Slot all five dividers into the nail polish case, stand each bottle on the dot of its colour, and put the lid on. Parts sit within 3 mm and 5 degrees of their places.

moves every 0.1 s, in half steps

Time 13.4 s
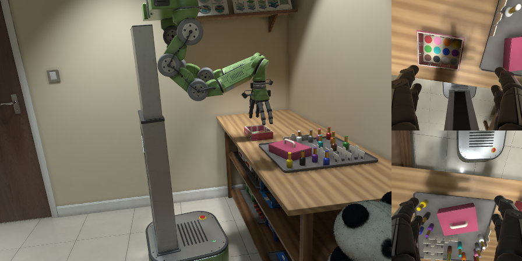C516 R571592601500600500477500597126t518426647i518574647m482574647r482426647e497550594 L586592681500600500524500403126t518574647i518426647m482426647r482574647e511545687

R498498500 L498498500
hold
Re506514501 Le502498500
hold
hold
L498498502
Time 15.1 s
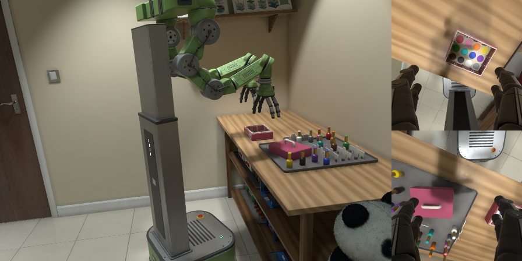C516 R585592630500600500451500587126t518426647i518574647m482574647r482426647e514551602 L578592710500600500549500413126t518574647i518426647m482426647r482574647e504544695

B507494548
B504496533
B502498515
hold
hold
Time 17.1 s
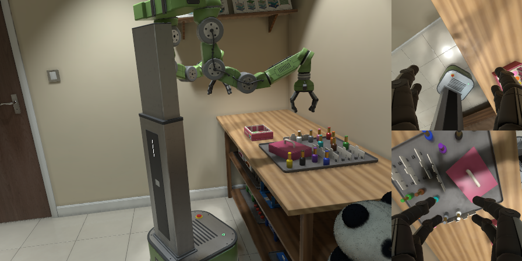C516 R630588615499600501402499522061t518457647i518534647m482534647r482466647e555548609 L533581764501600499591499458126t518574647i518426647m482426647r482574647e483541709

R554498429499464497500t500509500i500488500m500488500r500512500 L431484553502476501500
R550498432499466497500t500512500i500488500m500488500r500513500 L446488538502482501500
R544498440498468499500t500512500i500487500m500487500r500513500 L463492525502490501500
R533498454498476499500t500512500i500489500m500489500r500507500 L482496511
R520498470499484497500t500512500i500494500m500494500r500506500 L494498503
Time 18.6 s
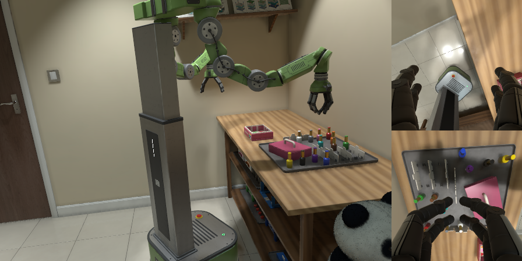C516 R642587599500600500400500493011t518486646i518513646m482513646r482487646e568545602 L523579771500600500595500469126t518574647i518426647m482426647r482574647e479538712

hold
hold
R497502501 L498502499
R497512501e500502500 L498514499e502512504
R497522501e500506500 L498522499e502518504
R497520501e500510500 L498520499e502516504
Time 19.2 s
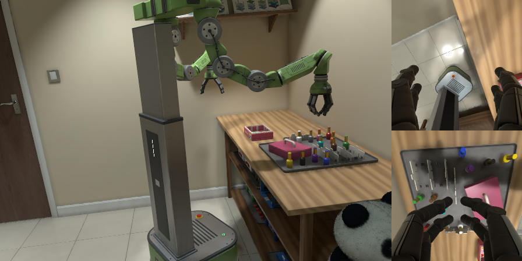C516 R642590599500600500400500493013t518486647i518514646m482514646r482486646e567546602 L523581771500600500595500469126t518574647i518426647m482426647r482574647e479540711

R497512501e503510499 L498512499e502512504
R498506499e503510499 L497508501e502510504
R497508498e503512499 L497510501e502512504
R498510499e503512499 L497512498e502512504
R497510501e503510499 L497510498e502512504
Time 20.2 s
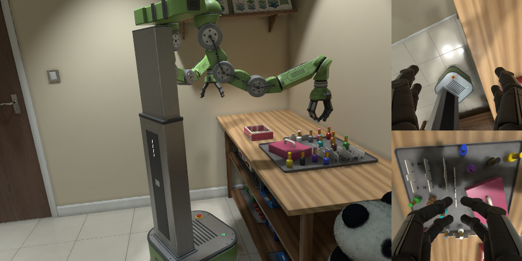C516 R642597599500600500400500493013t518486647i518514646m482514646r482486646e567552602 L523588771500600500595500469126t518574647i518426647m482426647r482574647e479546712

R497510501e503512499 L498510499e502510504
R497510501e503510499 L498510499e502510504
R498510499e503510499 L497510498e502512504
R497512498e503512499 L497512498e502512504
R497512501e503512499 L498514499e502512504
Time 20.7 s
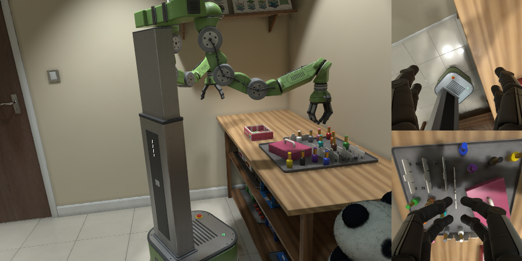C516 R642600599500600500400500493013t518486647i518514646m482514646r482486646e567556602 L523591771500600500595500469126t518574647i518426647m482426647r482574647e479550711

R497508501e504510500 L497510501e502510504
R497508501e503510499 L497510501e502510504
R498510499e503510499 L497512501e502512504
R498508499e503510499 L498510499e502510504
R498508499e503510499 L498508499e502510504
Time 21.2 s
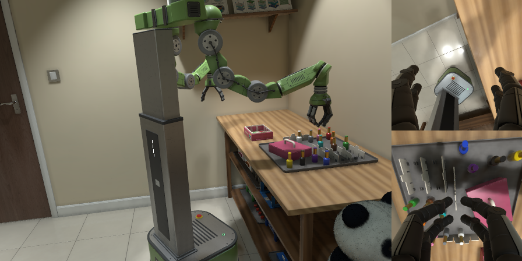C516 R642603599500600500400500493013t518486647i518514646m482514646r482486646e567558602 L523594771500600500595500469126t518574647i518426647m482426647r482574647e479553712

R497510501e503510499 L497510498e502512504
R496510500e502510501 L498510499e502510504
R497506501e503508499 L498508499e502508504
R498508499e504508500 L498510499e502508504
R498508499e504510500 L496508500e502510504
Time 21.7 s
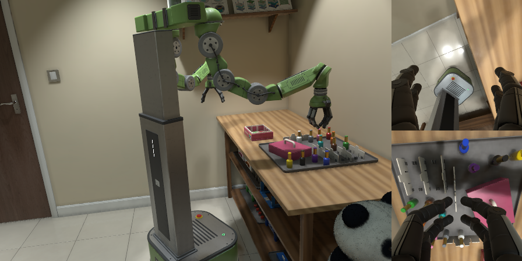C516 R642606599500600500400500493013t518486647i518514646m482514646r482486646e567561602 L523597771500600500595500469126t518574647i518426647m482426647r482574647e479555711

R498508499e503512499 L497510501e502510504
R497510501e503512499 L498510499e502512504
R497512501e502510501 L498512499e502512504
R497512501e502510501 L497512501e502512504
R498510499e503510499 L497512501e502510504
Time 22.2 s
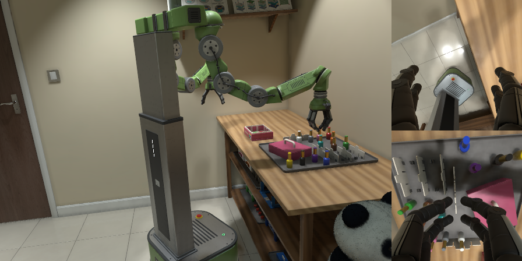C516 R642609599500600500400500493013t518486647i518514646m482514646r482486646e567564602 L523600771500600500595500469126t518574647i518426647m482426647r482574647e479559712

R497508498e503510499 L498508499e502510504
R498506499e503510499 L497508498e502510504
R497508501e503510499 L498510499e501510503
R497510501e502510501 L498512499e502510504
R497510501e503510499 L498510499e502510504
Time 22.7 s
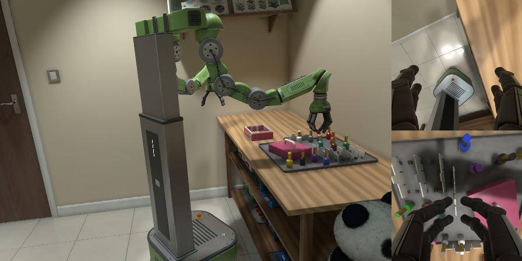C516 R642611599500600500400500493013t518486647i518514646m482514646r482486646e567567602 L523603771500600500595500469126t518574647i518426647m482426647r482574647e479561711

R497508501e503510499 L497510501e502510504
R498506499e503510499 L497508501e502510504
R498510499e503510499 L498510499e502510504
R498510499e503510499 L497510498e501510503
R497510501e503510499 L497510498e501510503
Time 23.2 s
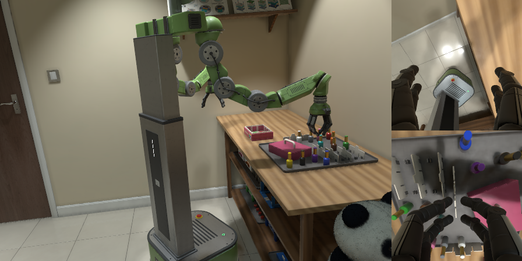C516 R642614599500600500400500493013t518486647i518514646m482514646r482486646e567570602 L523605771500600500595500469126t518574647i518426647m482426647r482574647e479564711

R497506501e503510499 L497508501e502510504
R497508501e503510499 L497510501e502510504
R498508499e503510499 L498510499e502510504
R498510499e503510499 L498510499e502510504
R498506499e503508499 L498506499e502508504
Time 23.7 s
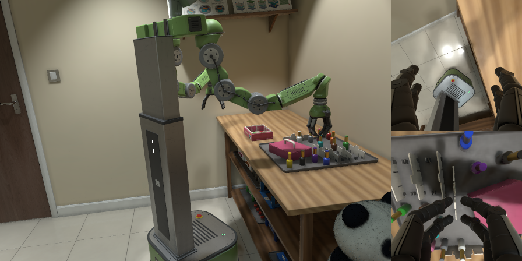C516 R642617599500600500400500493013t518486647i518514646m482514646r482486646e567573602 L523608771500600500595500469126t518574647i518426647m482426647r482574647e479567711

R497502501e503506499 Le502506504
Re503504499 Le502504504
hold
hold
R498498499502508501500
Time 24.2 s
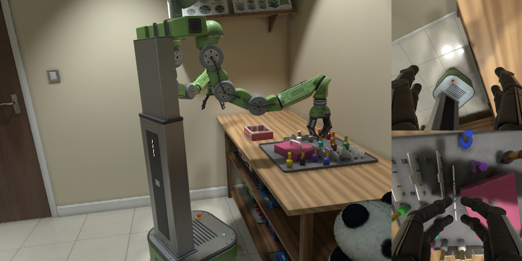C516 R642617599500600500400500493013t518486647i518514646m482514646r482486646e567574602 L523608771500600500595500469126t518574647i518426647m482426647r482574647e479568712

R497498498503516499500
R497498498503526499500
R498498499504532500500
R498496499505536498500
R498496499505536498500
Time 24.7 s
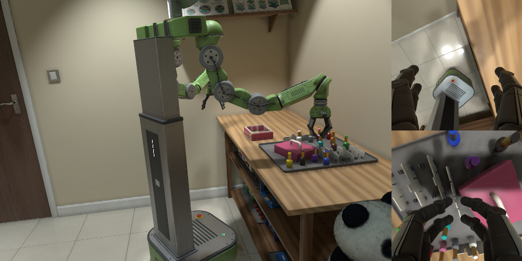C516 R642617599501600503401500517013t518486647i518514646m482514646r482486646e567573601 L523609771500600500595500469126t518574647i518426647m482426647r482574647e479568712

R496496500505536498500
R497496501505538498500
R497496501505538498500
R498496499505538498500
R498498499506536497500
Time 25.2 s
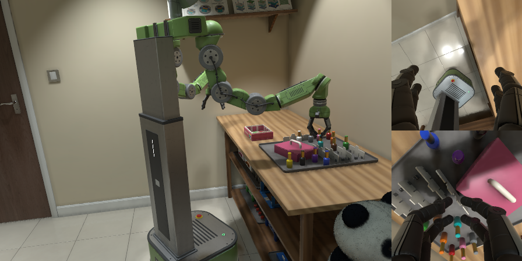C516 R642617599504600507413500549013t518486647i518514646m482514646r482486646e565573600 L523609771500600500595500469126t518574647i518426647m482426647r482574647e479568712

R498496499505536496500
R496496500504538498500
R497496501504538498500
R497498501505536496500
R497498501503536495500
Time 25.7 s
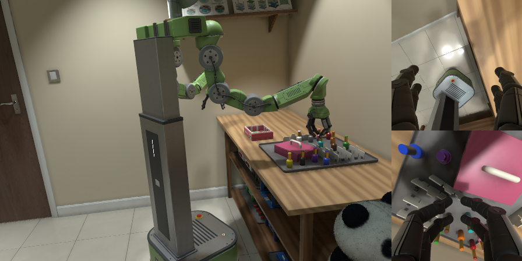C516 R642616599510599509434500576013t518486647i518514646m482514646r482486646e562574600 L523609771500600500595500469126t518574647i518426647m482426647r482574647e479568712

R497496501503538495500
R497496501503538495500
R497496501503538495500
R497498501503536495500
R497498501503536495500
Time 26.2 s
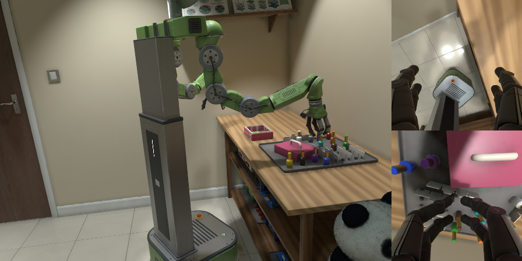C516 R642616599517598507464500593013t518486647i518514646m482514646r482486646e557576601 L523609771500600500595500469126t518574647i518426647m482426647r482574647e479568712

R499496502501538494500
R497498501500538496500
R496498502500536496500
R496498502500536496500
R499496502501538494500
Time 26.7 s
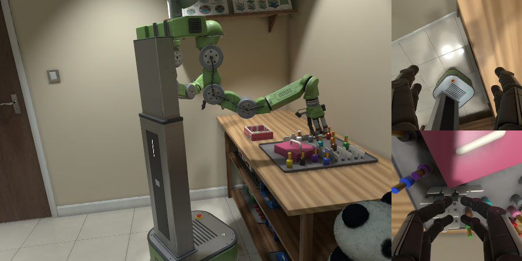C516 R642615599523597501498500600013t518486647i518514646m482514646r482486646e554577603 L523609771500600500595500469126t518574647i518426647m482426647r482574647e479568712

R499498502499538493500
R499498502498536495500
R499496502498536495500e496506507
R499498502498538495500
R498498503498538495500
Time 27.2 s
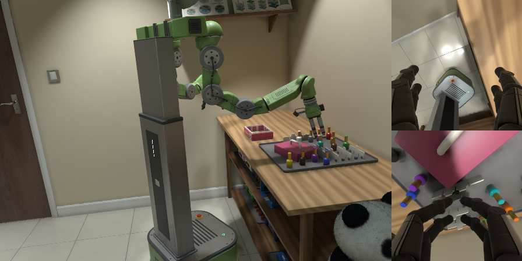C516 R642615600527596491532500595013t518486647i518514646m482514646r482486646e552578605 L523609771500600500595500469126t518574647i518426647m482426647r482574647e479568712

R498498503498536495500
R498498503498536495500
R499498502498538496500
R499498502496538495500
R499498502496536495500
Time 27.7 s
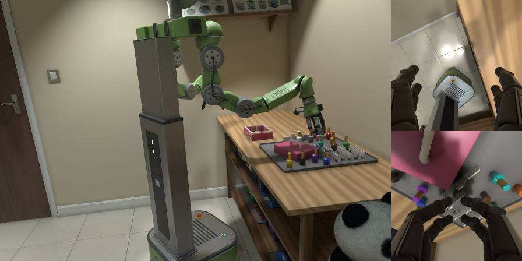C516 R643615600526594480562500578013t518486647i518514646m482514646r482486646e552577607 L523609771500600500595500469126t518574647i518426647m482426647r482574647e479568712

R499498502496536495500
R499498502498538496500
R501498503498538496500
R501498503495536497500
R499498502495538497500
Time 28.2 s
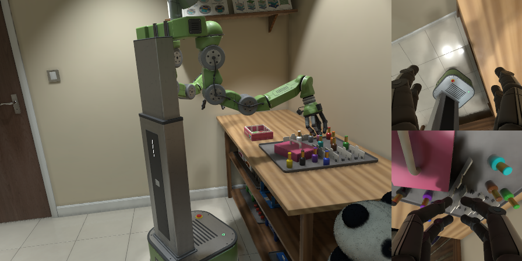C516 R643615601520593468585500553013t518486647i518514646m482514646r482486646e556574610 L523609771500600500595500469126t518574647i518426647m482426647r482574647e479568712

R501498503495538497500
R501498503495538497500
R499498502497534498500
R497498501498522499500
hold
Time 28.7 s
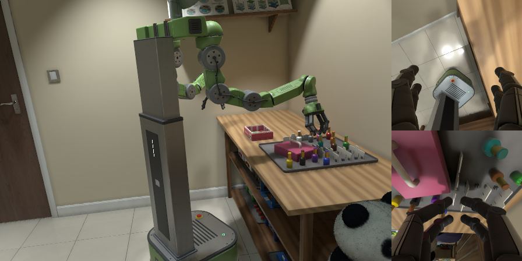C516 R643615601511591460597500525013t518486647i518514646m482514646r482486646e561570613 L523609771500600500595500469126t518574647i518426647m482426647r482574647e479568712

hold
hold
R500500500497510501500
R502500501496520500500
R502500504496522500500
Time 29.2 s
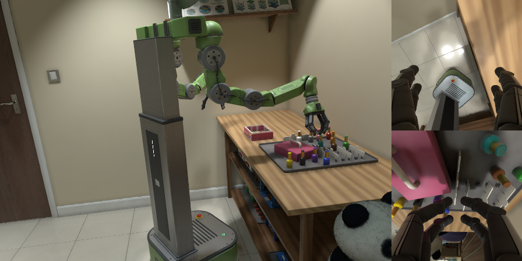C516 R643615601507590458598500518013t518486647i518514646m482514646r482486646e563569613 L523609771500600500595500469126t518574647i518426647m482426647r482574647e479568712

R499500502498518499500
R498498499500510500500
hold
hold
hold
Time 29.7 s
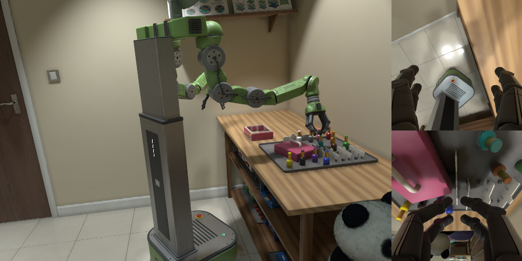C516 R643615601504590456600500509013t518486647i518514646m482514646r482486646e565567614 L523609771500600500595500469126t518574647i518426647m482426647r482574647e479568712

R498516499
R499536497499502497500
R499552497
R498556499
R498548499
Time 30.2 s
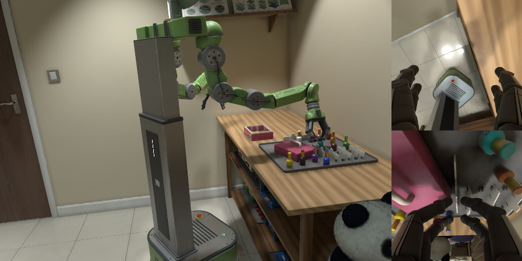C516 R643625601504590456600500508013t518486647i518514646m482514646r482486646e565570614 L523609771500600500595500469126t518574647i518426647m482426647r482574647e479568712

R498536499
R498518499
hold
hold
R497500501t500503500i500498500m500498500r500502500
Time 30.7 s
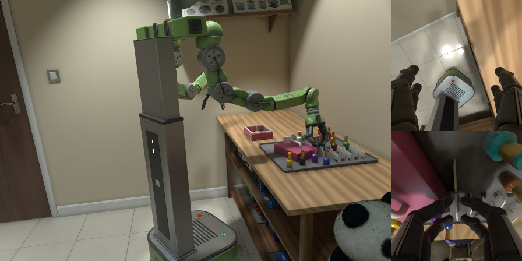C516 R643630601504590456600499509013t518486647i518514646m482514646r482486646e565572614 L523609771500600500595500469126t518574647i518426647m482426647r482574647e479568712

R497502501502498501500t500505500i500496500m500495500r500504500
hold
R498500499t500505500i500496500m500495500r500504500
Rt500505500i500496500m500495500r500504500
Rt500505500i500496500m500495500r500504500
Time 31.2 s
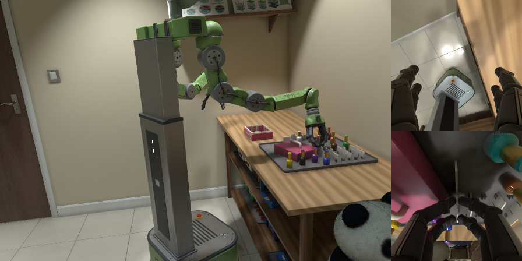C516 R643630601504590457600500509001t518493647i518510647m482508647r482491646e565572614 L523609771500600500595500469126t518574647i518426647m482426647r482574647e479568712

Rt500501500i500501500m500496500r500504500
Rt500501500i500499500m500499500r500502500
R498496499t500505498i500492497m500494497r500506498
R498478499t500509496i500485494m500488494r500512494e503500502 Le502498501
R498452499t500512494i500482492m500484492r500516492e503492502
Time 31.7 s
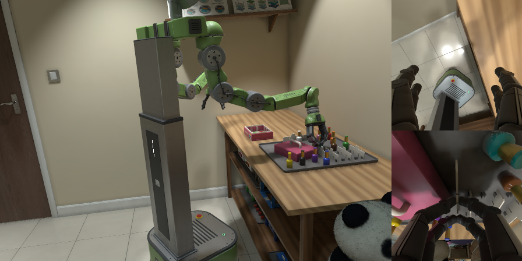C516 R643627601504590457600500509000t518494647i518509646m482505646r482494646e565572614 L523609771500600500595500469126t518574647i518426647m482426647r482574647e479568712

R498422499m500484492r500515492e506480501
R495404504t500512494e510472506
R479416532
R464438563
R453466586
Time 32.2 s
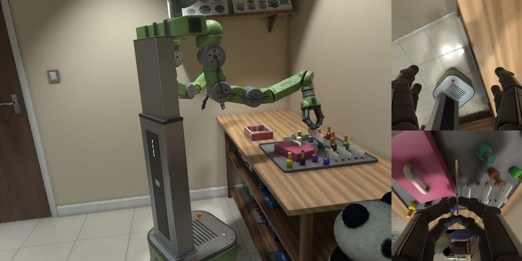C516 R639608610505590457600499510000t518495647i518508646m482505646r482494646e563567616 L523609771500600500595500469126t518574647i518426647m482426647r482574647e479568711

R447486597
R445498600
R445500600
R445502600
R445502600
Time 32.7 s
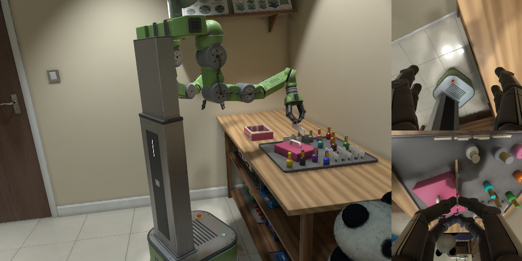C516 R625607636505590456600499510000t518495647i518508646m482505646r482494646e556563625 L523609771500600500595500469126t518574647i518426647m482426647r482574647e479567711

R446500598501500503500
R446500598
R446500598
R445500597500498500500
R446498596
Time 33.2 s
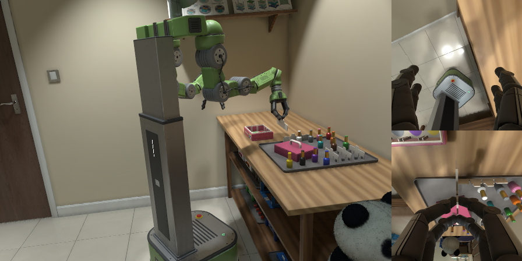C516 R611607663505590456599500511000t518495647i518508646m482505646r482494646e552555636 L523609771500600500595500469126t518574647i518426647m482426647r482574647e479568711

R447498597
R447498597
R447498597e496478560
R447500597e497484563
R448504595
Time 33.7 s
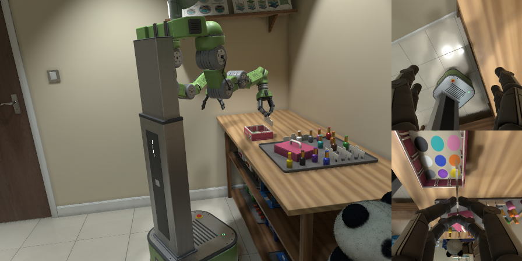C516 R598608689505589456599500511000t518495647i518508646m482505646r482494646e550549652 L523609772500600500595500469126t518574647i518426647m482426647r482574647e479568711

R453514586
R460528570
R477536540
R490536513504498500500
R499522497
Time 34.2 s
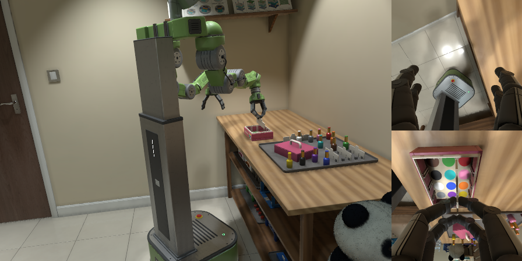C516 R591615702505590456599500511000t518495647i518508646m482505646r482494646e550548663 L523609772500600500595500469126t518574647i518426647m482426647r482574647e479568711

hold
R502498497
hold
hold
hold
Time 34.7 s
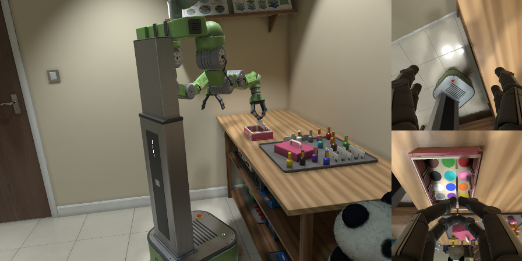C516 R591616702505590457599500511000t518495647i518508646m482505646r482494646e550549662 L523609772500600500595500469126t518574647i518426647m482426647r482574647e479568711

hold
R498498495
R499498493
hold
R500498496
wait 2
